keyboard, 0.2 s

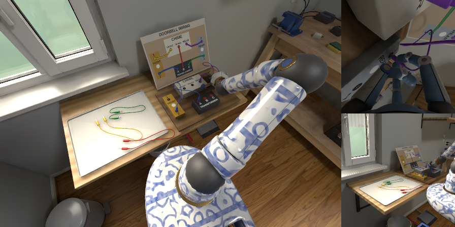R 277 628 678, 16 51 84, 13 -86 50, 17, tips 0 28 101, 10 0 139, -11 0 139. Base. Camera 1538, 0 84 55, 100 0 0

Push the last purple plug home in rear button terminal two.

> index 24 8 9 middle -22 7 6
